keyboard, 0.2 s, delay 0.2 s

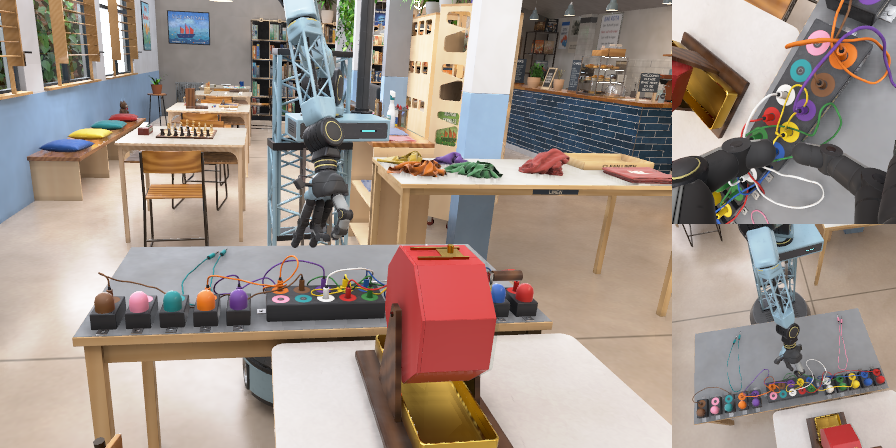R 6 446 1259, 11 87 -48, -58 45 68, 15, tips 0 -20 158, 30 122 159, 0 18 160, -30 125 157. Base. Camera 614, 1 31 95, 100 -4 0

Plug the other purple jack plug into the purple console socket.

> a6 s5 i6 e4 l2
